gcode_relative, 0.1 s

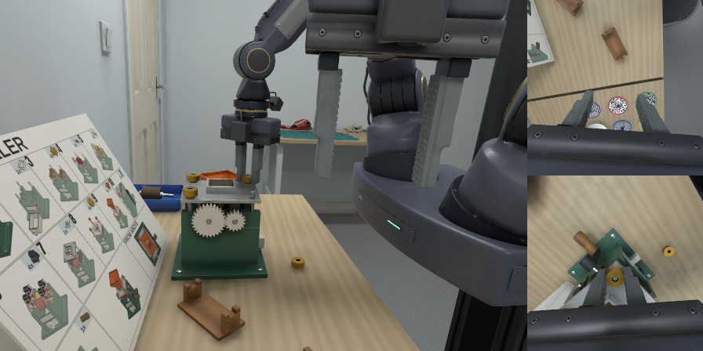R 409 -112 155, 0 0 -100, -79 61 0, 23. L 374 331 292, 0 0 -100, -96 27 0, 60. Base. Camera 490 553 345, -16 -95 -27, -99 15 6

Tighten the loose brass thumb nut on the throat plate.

T1 G91 G1 X0.0 Y0.0 Z0.0 A0.0 B-0.2 C-3.4 S11.7
